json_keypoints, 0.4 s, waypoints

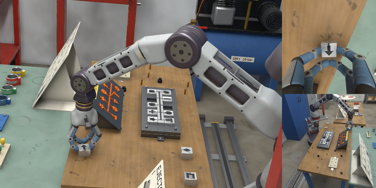R 883 352 28, 0 0 -100, 35 94 0, 34, tips 19 -25 146, 18 25 146, -18 6 141, -18 -6 141. Base. Camera -302 1106 967, 68 -57 -46, -61 -79 8
{"arm": {"points": [882.6, 351.9, 147.9, 873.2, 326.8, 27.9, 892.1, 377.3, 27.9], "thumb": [18.6, -24.6, 145.9], "index": [18.4, 25.3, 145.9], "middle": [-18.4, 5.9, 141.0], "ring": [-18.4, -6.0, 140.9]}, "base": [0.0, 0.0, 0.000]}

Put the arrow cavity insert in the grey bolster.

{"arm": {"points": [896.2, 315.2, 196.5, 891.6, 296.2, 76.4, 901.4, 334.5, 76.5], "thumb": [18.6, -5.4, 138.9], "index": [18.4, -1.9, 135.8], "middle": [-18.4, -0.9, 138.3], "ring": [-18.4, 0.7, 138.3]}, "base": [0.2, -0.1, 0.000]}
